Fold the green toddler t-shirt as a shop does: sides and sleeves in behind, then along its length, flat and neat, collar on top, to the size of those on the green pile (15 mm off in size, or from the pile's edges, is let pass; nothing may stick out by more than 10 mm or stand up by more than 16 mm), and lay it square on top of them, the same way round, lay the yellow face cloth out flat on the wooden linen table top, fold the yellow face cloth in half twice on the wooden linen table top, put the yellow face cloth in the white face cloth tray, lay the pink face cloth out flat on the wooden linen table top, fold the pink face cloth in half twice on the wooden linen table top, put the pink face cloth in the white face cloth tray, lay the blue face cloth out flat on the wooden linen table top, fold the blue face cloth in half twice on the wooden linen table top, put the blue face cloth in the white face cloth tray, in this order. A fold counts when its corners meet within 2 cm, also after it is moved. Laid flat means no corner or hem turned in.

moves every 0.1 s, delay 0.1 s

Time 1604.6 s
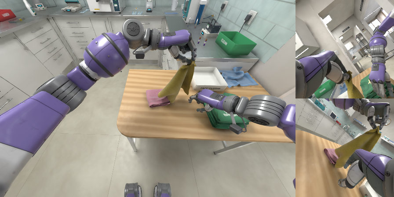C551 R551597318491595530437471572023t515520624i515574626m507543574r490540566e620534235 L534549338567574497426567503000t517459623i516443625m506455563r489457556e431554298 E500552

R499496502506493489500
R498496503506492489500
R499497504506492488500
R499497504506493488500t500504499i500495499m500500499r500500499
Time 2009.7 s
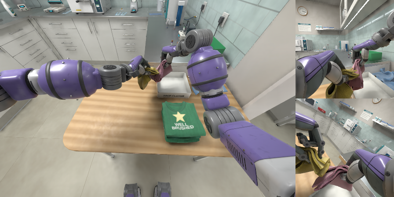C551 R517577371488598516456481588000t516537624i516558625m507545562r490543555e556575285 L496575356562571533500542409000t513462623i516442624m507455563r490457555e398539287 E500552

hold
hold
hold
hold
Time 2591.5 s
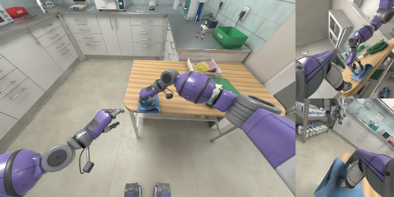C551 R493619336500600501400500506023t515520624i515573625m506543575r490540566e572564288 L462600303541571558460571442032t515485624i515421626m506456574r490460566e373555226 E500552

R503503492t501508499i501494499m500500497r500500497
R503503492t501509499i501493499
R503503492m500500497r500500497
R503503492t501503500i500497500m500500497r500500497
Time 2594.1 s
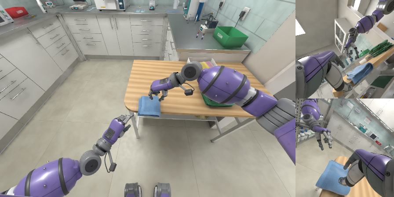C551 R507601332489599503402488519017t515525625i515569625m507544574r490540566e589559280 L472616306545555571470583453037t515488624i515418626m506456574r490460566e387578223 E500552

R521487503501507506500e520492485 L510514507503500498500t501501500
R521487503501506506500 L510514507503500498500
R522487503501506506500 L510514507503499498500t500501500i500499500
R522488502501506506500 L510514507504499498500
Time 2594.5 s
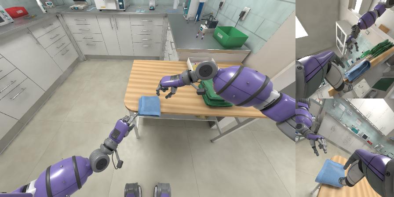C551 R516595333480598506406479528017t515525625i515569625m507544574r490540566e599556272 L477622310546550574474587458038t515489624i515417626m506456574r490460566e395586227 E500552

R517490502501505505500 L507511505
R508495501500503503500 L504506503501500499500
hold
hold
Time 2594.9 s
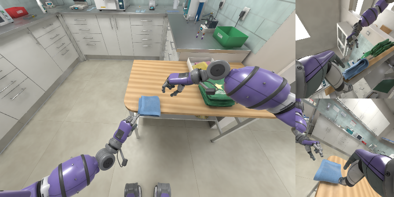C551 R520592334475597508409474533017t515525625i515569625m507544574r490540566e602555268 L479625311546547575476588460038t515489624i515417626m506456574r490460566e397588228 E500552

hold
L502500504
L505500509
L506499512
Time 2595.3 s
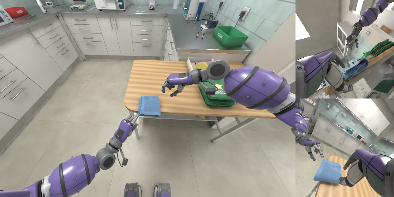C551 R520592334476597508409474533017t515525625i515569625m507544574r490540566e602555268 L480625312546547575475588460038t515489624i515417626m506456574r490460566e398588229 E500552

L506499512
L506499512
L506499512
L506499512
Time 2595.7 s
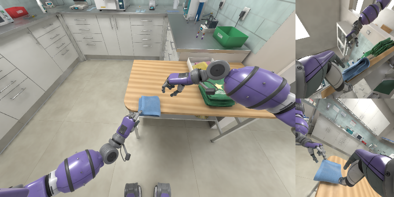C551 R520592334476597508409474533017t515525625i515569625m507544574r490540566e602555268 L482625317546547575475588460038t515489624i515417626m506456574r490460566e400590232 E500552

L506499512
L507499513
L507499512
L506499512
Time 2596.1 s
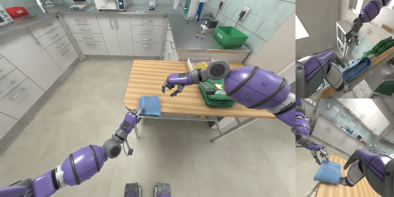C551 R520592334476597508409474533017t515525625i515569625m507544574r490540566e602555268 L485624322546547575476588460038t515489624i515417626m506456574r490460566e403592235 E500552

L505499511
L504497507
L502495503
L500494501
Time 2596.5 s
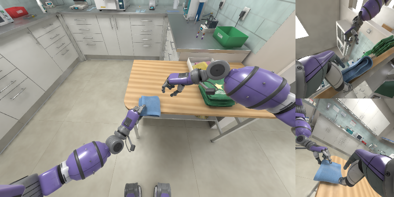C551 R520592334476597508409474533017t515525625i515569625m507544574r490540566e602555268 L487623326546547575475588460038t515489624i515417626m506456574r490460566e406593238 E500552

L500494500
L501494500
L501494501
L500494501
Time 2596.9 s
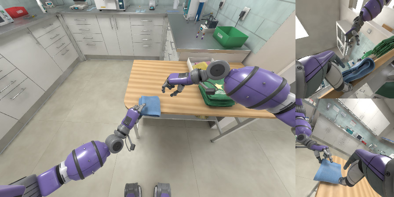C551 R520592334476597508409474533017t515525625i515569625m507544574r490540566e602555268 L487621326546547575475588460038t515489624i515417626m506456574r490460566e405592237 E500552

L500494501
L500494500
L501494500
L501494500
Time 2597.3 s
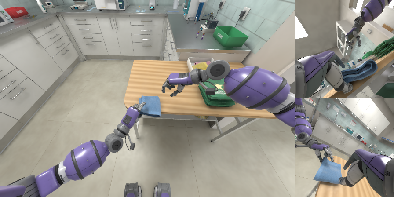C551 R520592334476597508409474533017t515525625i515569625m507544574r490540566e602555268 L487618327546547575475588460038t515489624i515417626m506456574r490460566e405592237 E500552

L500494501
hold
hold
hold
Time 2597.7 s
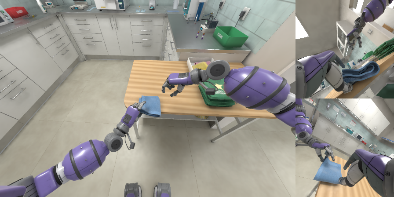C551 R520592334476597508409474533017t515525625i515569625m507544574r490540566e602555268 L487616327546547575475588460038t515489624i515417626m506456574r490460566e404592236 E500552

hold
Lt500498500i500502500
L500501499t500493500i500506500m500500498r500500499
L500502499t500497500i500503500m501500500r500500501
L500502499t500495500i500504500m500500499r500500499
L500502500t500499500i500501500m500500501r500500501
L500502499t500498500i500504500r500500499
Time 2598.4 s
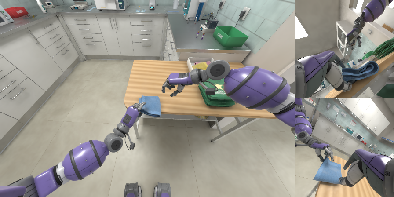C551 R520592334476597508409474533017t515525625i515569625m507544574r490540566e602555268 L487617326546547575475588460032t515485624i515421626m507456574r490460566e404592236 E500552

Lt501493499i501509499m500500498r500500498
L500502499t500497500i500504500m500500501r500500501
Lt500496499i500504499m500501500r500500501
L499502499t499500500i499500500m500500501
